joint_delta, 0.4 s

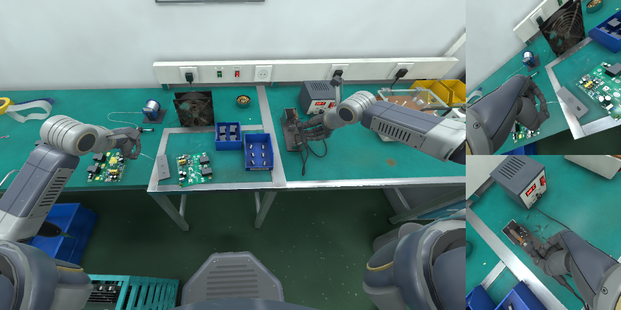R joints 60 90 -106 86 78 -48 117, 585 -290 96, 32 64 -70, 36 -77 -53, 7, tips 26 38 124, 21 64 126, 2 57 127, -12 51 121, -27 54 109. L joints 75 58 -77 112 47 -80 30, 472 296 119, -3 -5 -100, -100 -6 4, 0, tips 18 -40 107, 19 -50 108, 7 -45 64, -10 -42 57, -22 -41 52. Torso joints 504. Base. Head -2 54. Camera 106 -3 605, 58 -2 -81, -4 -100 0

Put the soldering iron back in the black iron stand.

R523452478511419570528493t494532483i499482494m502489495r500497498l500500500 L500500500500500500500501t501495498i501504497m500500500r500501500l500500500 B500500500
